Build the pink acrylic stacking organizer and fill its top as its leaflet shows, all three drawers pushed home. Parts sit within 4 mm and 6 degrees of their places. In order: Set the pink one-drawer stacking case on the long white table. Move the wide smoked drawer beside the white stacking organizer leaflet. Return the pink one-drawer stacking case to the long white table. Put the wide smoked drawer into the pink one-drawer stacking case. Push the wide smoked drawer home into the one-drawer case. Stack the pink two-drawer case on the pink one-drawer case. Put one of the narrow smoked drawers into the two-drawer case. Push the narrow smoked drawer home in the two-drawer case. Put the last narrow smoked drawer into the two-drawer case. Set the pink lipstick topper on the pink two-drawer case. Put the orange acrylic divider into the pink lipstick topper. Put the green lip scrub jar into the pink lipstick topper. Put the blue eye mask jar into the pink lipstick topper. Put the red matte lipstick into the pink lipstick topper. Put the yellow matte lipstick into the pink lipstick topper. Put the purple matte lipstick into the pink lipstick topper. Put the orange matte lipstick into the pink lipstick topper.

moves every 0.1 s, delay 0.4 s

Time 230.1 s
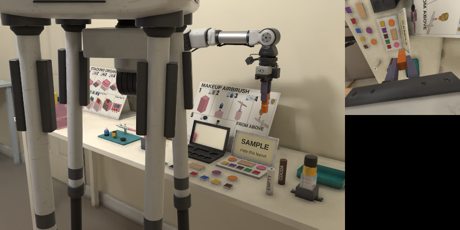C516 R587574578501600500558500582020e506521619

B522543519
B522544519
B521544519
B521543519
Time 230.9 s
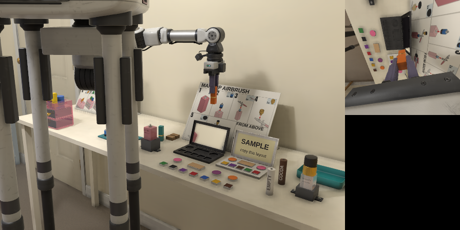C516 R540574613501600500548500588020e455521644

B516533515
B515530513
B514526511
B512522510
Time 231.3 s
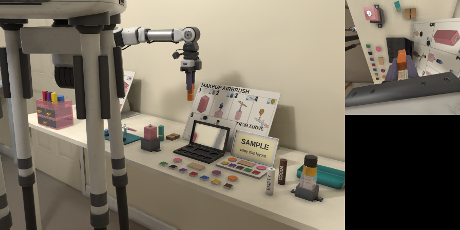C516 R517574627501600500543500590020e431521654

B509518508
B507514506
B505509504
hold
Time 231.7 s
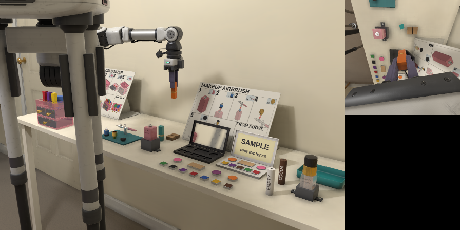C516 R502574635501600500540500591020e417521659

hold
hold
hold
hold
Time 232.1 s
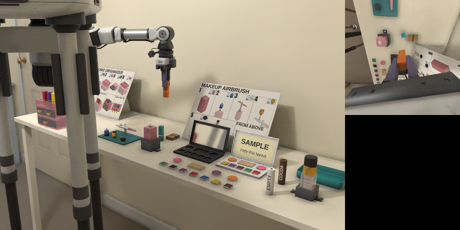C516 R494574639501600500539500592020e407521662

R486500505
R472500511500501500500
R459499516500502500500
R453500518500502500500
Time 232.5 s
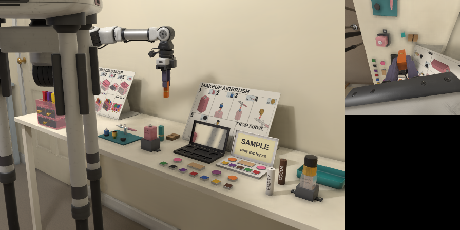C516 R495574639501600500539500592020e407521662

R451500519
R450500519500502501500
R450500519
R450500519500502501500
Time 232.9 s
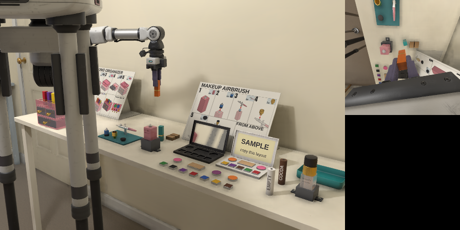C516 R479574645501600500541499591020e390521665

R450500519500502500500
R450500519
R450500519500502501500
R451500519500502501500
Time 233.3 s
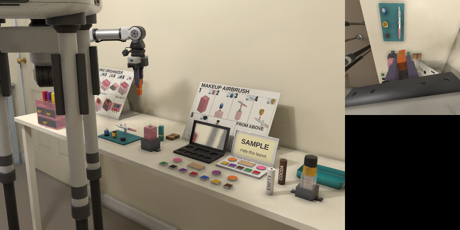C516 R460574652501600500543499590020e373522665

R451500519
R450500520500502501500
R450500520
R451500519500502500500
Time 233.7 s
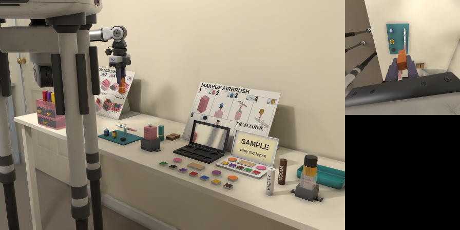C516 R435574661501600500546500589020e345527658

R451500519500502500500e464498468
R451500519e468494467
R451500519500501501500e472500470
R451500519500502501500e475505472
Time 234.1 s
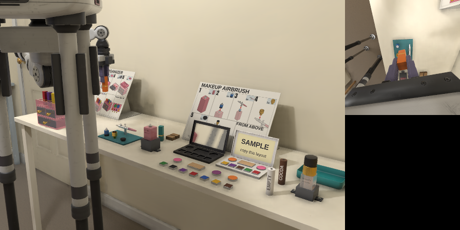C516 R413574670501600500548500588020e327532647

R451500519500502500500e479494470
R450500519500502500500e482493471
R450500519e485500476
R451500520501502501500
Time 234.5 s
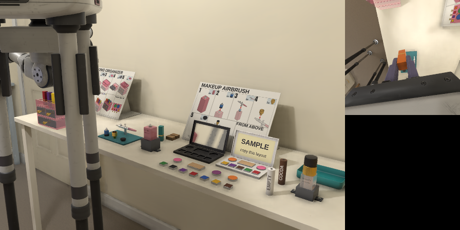C516 R391575678501600499551500586020e314532633

R451500520
R451500519500502500500e493497485
R450500519e495489484
R450500519500501501500e496493488
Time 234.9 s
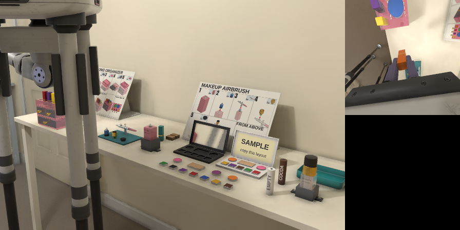C516 R369575686501600500553500585020e307532622

R451500520501502501500
R451501520
R452501519500502500500
R455501518
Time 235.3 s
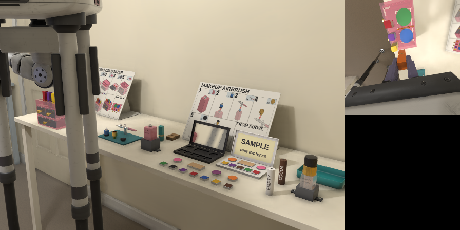C516 R347575694501600499555500584020e304530616

R468507513501501501500
R482513508
R493510503
hold
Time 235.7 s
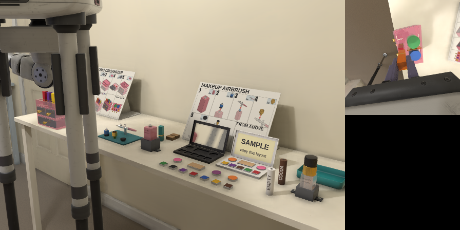C516 R326575702501600499557500582020e304532616

hold
hold
R500500501
hold
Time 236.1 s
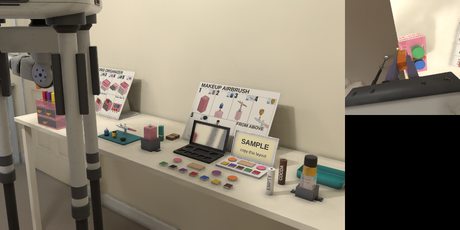C516 R321579704500600500558500582020e303534616

R501504500
R502512500
R502518501500501499500
R502521502
R501521501
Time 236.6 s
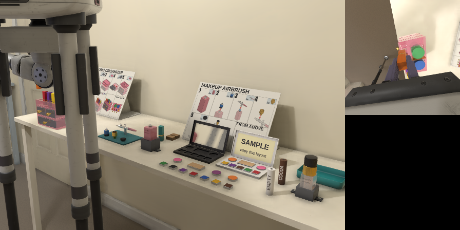C516 R321579704500600500558500582020e303534616

R502518501
R501512501
hold
R500501500
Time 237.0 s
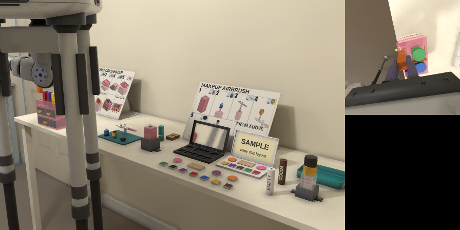C516 R321587704501600500558500581020e303539617

hold
hold
R500503500
R500506499
